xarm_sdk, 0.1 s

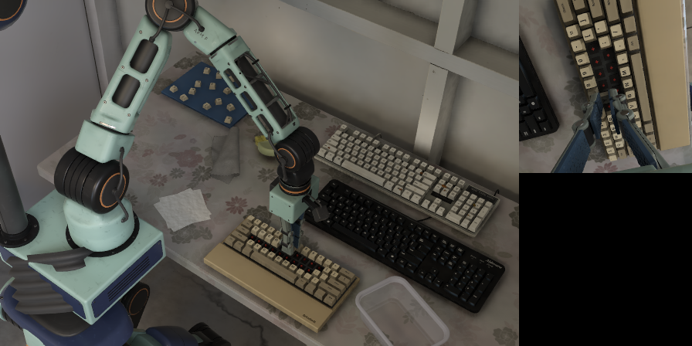R 292 -291 49, 0 1 -100, -100 0 0, 13. Base. Camera -599 -873 1332, 56 42 -71, 60 -80 0
arm.set_servo_cartesian([291.6, -291.4, 48.7, -179.9, 0.4, -89.7])
arm.set_gripper_position(80)
base.move(0.0, 0.0, 0.0)

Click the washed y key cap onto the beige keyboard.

arm.set_servo_cartesian([291.6, -291.5, 47.3, -179.9, 0.4, -89.7])
arm.set_gripper_position(173)
base.move(-0.2, -0.1, 0.0)
